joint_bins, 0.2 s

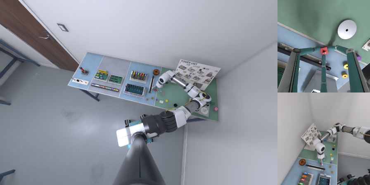R joints 26 74 -40 108 -105 77 61, 409 -348 864, 5 9 -99, -83 56 1, 30, tips 0 -20 199, 20 12 199, -19 11 199. Torso joints 428. Base. Camera 35 -26 1927, 35 -9 -93, -27 -96 -1

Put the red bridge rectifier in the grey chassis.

128 128 128 128 128 128 128 36 128 128 128 127 127 128 127 128 128 128 128 128 128
